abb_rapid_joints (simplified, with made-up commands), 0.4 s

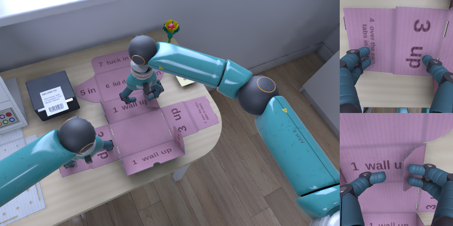R joints 115 34 -72 59 -93 90 -39, 636 -45 31, 1 1 -100, -2 -100 -1, 35, tips 0 -26 130, 12 26 131, -12 26 131. L joints 105 66 -71 114 -102 85 -18, 517 159 19, 17 2 -99, -2 -100 -2, 94, tips 0 56 146, 12 -54 147, -12 -55 147. Torso joints 318. Base. Camera 238 109 746, 39 -27 -88, -40 -91 11
T_ROB_R: MoveAbsJ [115.3,34.3,-71.7,59.2,-93.2,89.8,-39.1], v10, fine, tool0;
T_ROB_R: g_MoveTo 34.6;
T_ROB_R: Set_thumb [0.0,-25.5,129.9];
T_ROB_R: Set_index [11.5,25.9,130.9];
T_ROB_R: Set_middle [-11.5,26.4,130.6];
T_ROB_L: MoveAbsJ [104.8,65.8,-71.0,113.8,-101.8,84.6,-18.4], v10, fine, tool0;
T_ROB_L: g_MoveTo 93.9;
T_ROB_L: Set_thumb [0.0,56.3,145.8];
T_ROB_L: Set_index [11.5,-54.4,146.7];
T_ROB_L: Set_middle [-11.5,-55.0,146.7];
Set_torso [318.0];
Set_base [0.0,0.0,0.0];

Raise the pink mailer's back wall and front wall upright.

T_ROB_R: MoveAbsJ [113.7,40.0,-72.1,63.8,-95.3,87.8,-40.3], v150, fine, tool0;
T_ROB_R: g_MoveTo 24.9;
T_ROB_R: Set_thumb [0.0,-23.0,129.9];
T_ROB_R: Set_index [11.5,18.3,130.7];
T_ROB_R: Set_middle [-11.5,18.6,130.6];
T_ROB_L: MoveAbsJ [103.6,65.1,-72.2,113.3,-103.3,83.6,-18.5], v30, fine, tool0;
T_ROB_L: g_MoveTo 90.3;
T_ROB_L: Set_thumb [0.0,56.9,146.3];
T_ROB_L: Set_index [11.5,-54.8,146.7];
T_ROB_L: Set_middle [-11.5,-47.3,148.6];
Set_base [0.2,0.0,0.0];
